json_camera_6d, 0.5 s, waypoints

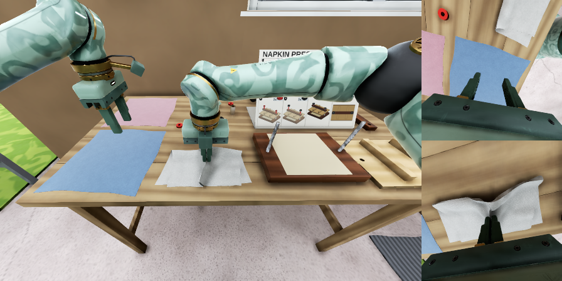R -12 49 420, 1 75 66, 100 -1 -1, 2. L -246 -50 389, 0 75 66, 2 66 -75, 49. Base. Head -3 41. Camera 360, 0 -75 -66
{"right": {"position": [-0.012, 0.049, 0.420], "rotation": [0.001, -0.658, 0.753, 1.000, -0.005, -0.005], "gripper": 0.002}, "left": {"position": [-0.246, -0.050, 0.389], "rotation": [1.000, -0.015, 0.019, 0.024, 0.659, -0.751], "gripper": 0.049}, "base": [0.000, 0.000, 0.000], "head": [-0.050, 0.721]}

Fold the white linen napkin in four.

{"right": {"position": [-0.012, 0.068, 0.437], "rotation": [0.001, -0.659, 0.752, 1.000, -0.005, -0.005], "gripper": 0.005}, "left": {"position": [-0.246, -0.050, 0.389], "rotation": [1.000, -0.015, 0.019, 0.025, 0.659, -0.751], "gripper": 0.049}, "base": [0.000, 0.000, 0.000], "head": [-0.050, 0.721]}
